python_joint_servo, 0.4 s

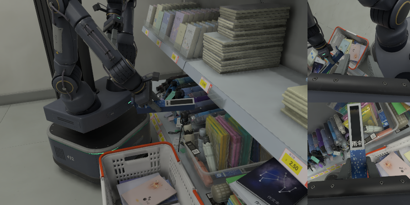R joints -33 24 -39 115 51 41 113, 453 -106 360, 26 56 -78, 47 -78 -41, 34. L joints -38 -16 25 121 4 54 124, 180 -35 558, 21 -58 -79, -85 29 -44, 42. Torso joints 33. Camera 939 -883 829, -49 75 -45, 85 52 -5
right.servo_j([-0.573, 0.422, -0.687, 2.013, 0.882, 0.721, 1.976])
right.gripper.move(0.034)
left.servo_j([-0.672, -0.284, 0.435, 2.117, 0.062, 0.942, 2.171])
left.gripper.move(0.042)
torso.move(0.033)

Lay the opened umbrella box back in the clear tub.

right.servo_j([-0.461, 0.690, -0.627, 1.826, 0.941, 0.588, 1.749])
right.gripper.move(0.030)
left.servo_j([-0.672, -0.284, 0.434, 2.116, 0.063, 0.943, 2.169])
